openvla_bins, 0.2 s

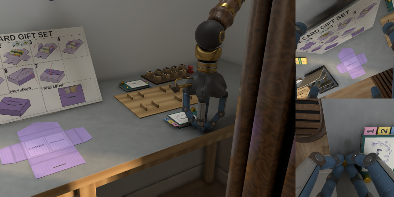R 173 81 941, 0 92 40, 30 -38 87, 11, tips 0 -15 179, 15 0 179, 0 15 179, -15 0 179. L -362 -331 919, 0 90 44, 67 -33 66, 195, tips 0 110 179, 110 0 179, 0 -110 179, -110 0 179. Camera 470, 0 -92 -40

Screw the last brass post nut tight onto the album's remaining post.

128 124 126 128 128 128 0 128 131 126 125 127 125 128 124 125 131 128 125 128 128 128 128 128 128 255 128 128 128 128 128 128 128 128 128 128 128 128
